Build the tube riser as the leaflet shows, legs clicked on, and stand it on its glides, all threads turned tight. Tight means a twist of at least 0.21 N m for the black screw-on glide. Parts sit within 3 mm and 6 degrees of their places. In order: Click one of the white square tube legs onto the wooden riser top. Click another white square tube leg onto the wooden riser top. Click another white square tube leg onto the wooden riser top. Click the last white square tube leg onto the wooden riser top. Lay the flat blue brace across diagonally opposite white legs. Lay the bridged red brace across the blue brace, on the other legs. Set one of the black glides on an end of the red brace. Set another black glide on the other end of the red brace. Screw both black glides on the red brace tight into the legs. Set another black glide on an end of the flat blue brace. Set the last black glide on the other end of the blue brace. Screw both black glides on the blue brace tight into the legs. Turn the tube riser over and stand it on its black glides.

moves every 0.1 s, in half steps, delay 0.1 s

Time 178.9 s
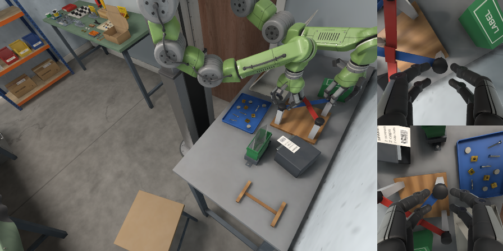C551 R569666401500600500416500554038t518473646i518527647m482527646r482473646e494618410 L622666399500600500588500547038t518527647i518473647m482473647r482527647e566610452

R481498506500378500500 L510498514500378500500
R479498502500378500500 L508498516500378500500
R480500498500378500500 L505498518500378500500
R480498493500378500500 L502498518501378498500
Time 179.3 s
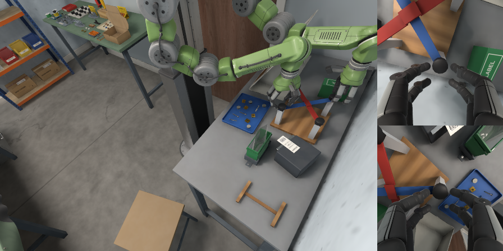C551 R566666402500600500404500471038t518473646i518527647m482527646r482473646e490616410 L624666402500600500521500598038t518527647i518473647m482473647r482527647e567612453

R482498490500378500500 L496498519501378498500
R485498487500378500500 L493498520501378498500
R488500486499378502500 L487500518500378500500
R490500486499386502500 L487500515500386500500
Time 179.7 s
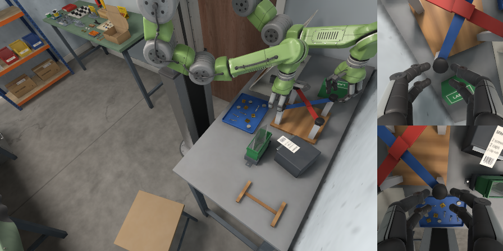C551 R563666400500600500450500414038t518473646i518527647m482527646r482473646e487614410 L624666405500600500449500586038t518527647i518473647m482473647r482527647e566614455

R495498489500426500500 L490500508500426500500
R496498495500470500500 L496498502500470500500
L497498500
hold
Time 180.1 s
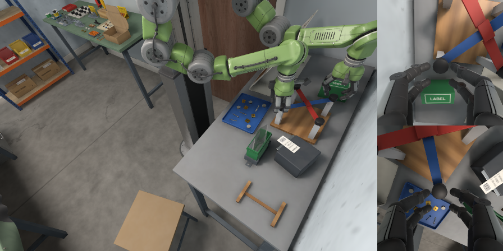C551 R562666398500600500492500400038t518473646i518527647m482527646r482473646e486612410 L622666406500600500417500555038t518527647i518473647m482473647r482527647e565616456

R499500502t501502500i500497500m500497500r500502500 Lt500497500i500503500m500504500r500497500
R497504500t501505500i500495500m500495500r500504500 L497502500t500495500i500505500m500506500r500495500
R496506502r500504500 L496506502t500495500i500505500r500495500
R496504502t500505500i500495500m500495500r500504500 Lt500495500i500505500m500505500r500495500
Rt499500500i500499500m500499500r500501500 Lt500492498i500513496m500513496r500487496
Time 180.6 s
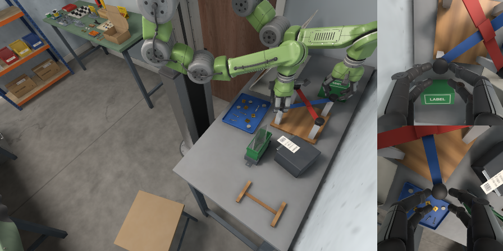C551 R562667398500600500491500400030t519477646i518523647m482522646r482477646e486612410 L622667406500600500417499556030t518523647i518477647m482479647r482522647e565616456

Rt500517494i500475490m500476490r500523491 Lt500475489i500537482m500535482r500465482
R499500502500508500500t500532483i500455472m500457473r500543474 L498500499500508500500t500463478i500551464m500548465r500452465
R500500507500548500500t500541473i500446457m500450459r500550460 L503498495500548500500t500468483i500546472m500532478r500468479
R502498514500592500500t500537478i500450465m500469477r500532477 L507498490498592499500t500475488i500537480m500519489r500481489
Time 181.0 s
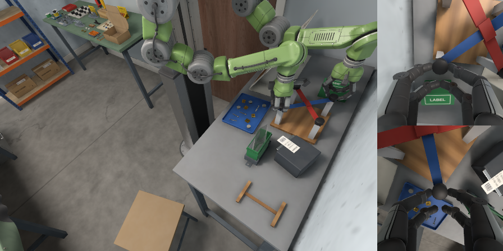C551 R562667398499600500486500401024t519480646i518520645m482504639r482494640e486613410 L622667406499600500420499560025t518520646i518479646m482496640r482505640e565616456

R506498516498616499500t500534482i500454471m500473483r500528483 L508498486498616499500t500482492i500530486m500512494r500488495
R510498514498622499500t500531484i500456474m500476486r500526485 L504498483500622500500t500484494i500525490m500508497r500492497
R512498511500624497500t500530485i500458476m500477486r500524486 L500498483500624500500t500486495i500523491m500506498r500494498
R514498508501622498500t500527487i500461479m500479488r500521487 L497498483500622500500t500487495i500521492m500505498r500495498
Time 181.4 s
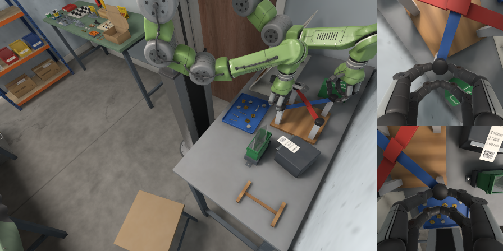C551 R564668401499600499419499441024t518480645i518521645m482504640r482495640e488616410 L624667403500600500488500599025t518520646i518479646m482495641r482506641e567613454

R514498505500622500500t500525489i500464482m500482490r500518490 L492498484500622500500t500489496i500519493m500503499r500497499
R516498501500622500500t500523491i500467485m500485493r500516492 L489498485500622500500t500490496i500517494m500501499r500499499
R514498498498622499500t501522491i500469486m500486493r500514493 L485498487500622500500t500491497i500516495r500500499
R515498493498622499500t501520492i499470487m500488494r500512494 L482498490500622500500m500501500
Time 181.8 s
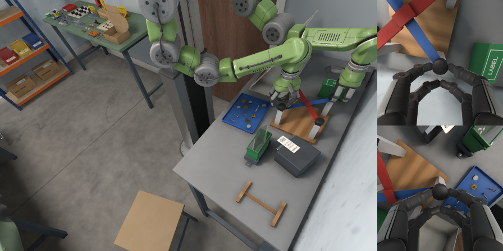C551 R568667402500600500403500523025t518480646i518521646m482505641r482494641e492618410 L623667399500600500567500574026t518521646i518479646m482494642r482507642e566611452

R511498491500624500500t501518493i499474490m500491496r500509496 L482498495500622500500t500487496i500520493m500505498r500495498
R509498487501624498500t500516495i499477492m500494498r500506498 L480498498500624500500t500484494i500524490m500509496r500491496
R506500485500622500500t500514495i499480493m500497499r500504498 L479498502500624500500i500525490m500509495
R503500482500622500500t500512496i499482494m500499499r500502499 L479498505500622500500t500486494i500523490m500507496r500493497
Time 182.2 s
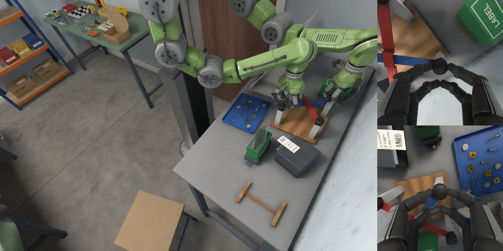C551 R570667400500600500445500584025t519479646i518521646m482505641r482494642e495619409 L620667398500600500600500508026t519521646i518479646m482494642r482507641e565611452

R498500482500622500500t500510497i499486496m500502501r500498501 L481498509500622500500t500487495i500520492m500504498r500496498
R494500484498622499500t500508498i499489497m500504502r500496502 L484498513502622501500t500489496i500519493m500502499r500497499
R492500484498622499500t500507498i499490497m500505502r500495502 L487498515502622501500t500488496m500504499r500496499
R488500486500622500500t500506498i499492498m500505502r500495502 L490498518500622500500t500487495i500521492m500505497r500495498
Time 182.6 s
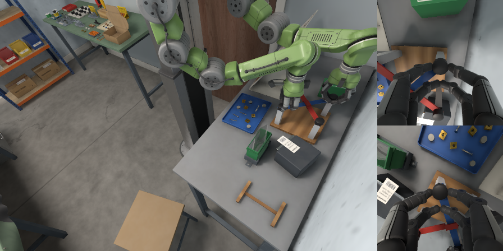C551 R571667396500600500527500596026t518479647i518521646m482507642r482492643e496621408 L616667399500600500571500429026t519521646i518479646m482494642r482507641e562610454

R484500489500622500500t501505499i499493499m500506502r500494502 L493498520499622502500t500486495m500506497r500494498
R481500492500622500500i499493498r500496501 L498498520500624500500t500487495r500495498
R482500495500622500500t501507498i499490498m500500499r500500499 L503498520500622500500i500520492m500504498
R480500498500622500500i499490497m500498499 L506498519500622500500
